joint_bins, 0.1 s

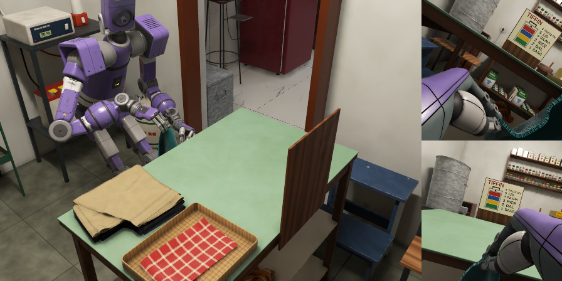R joints 43 43 -55 143 150 67 -95, 437 -54 855, 55 36 -75, 83 -12 55, 0, tips 17 40 125, 21 53 126, 3 48 126, -13 47 122. L joints 7 10 -14 107 77 -5 -3, 434 54 703, 49 -80 -35, -87 -47 -14, 0, tips 15 -38 126, 22 -51 126, 5 -52 126, -12 -47 122. Torso joints 348. Base. Camera 1606 -1075 1766, -56 63 -54, 75 66 -2

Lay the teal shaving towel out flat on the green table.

128 138 133 129 140 117 136 0 128 128 128 128 128 128 128 128 128 128 128 128 128 122 135 138 103 111 142 1 128 128 128 128 128 128 128 128 128 128 128 128 128 128 128 128
